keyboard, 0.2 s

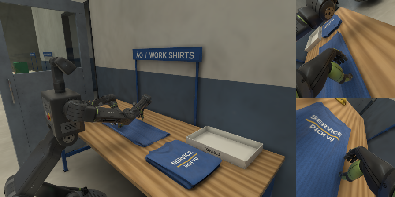R -82 566 1449, 5 100 5, -53 -1 85, 48, tips 15 15 125, 21 79 125, 4 78 125, -12 79 121, -28 81 109. L -256 566 1305, -1 100 -1, -65 0 76, 48, tips 15 -15 124, 21 -78 126, 4 -78 125, -13 -79 121, -28 -81 109. Base. Camera 619, -1 26 96, 100 3 0

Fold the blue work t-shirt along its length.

R> f1 z5 thumb 0 -3 0 index 0 4 0 middle 0 4 0 ring 1 4 -1 little 0 4 0 L> a1 f1 s1 z5 thumb 0 4 0 index 0 -4 0 middle 0 -4 0 ring 0 -4 0 little 0 -4 0
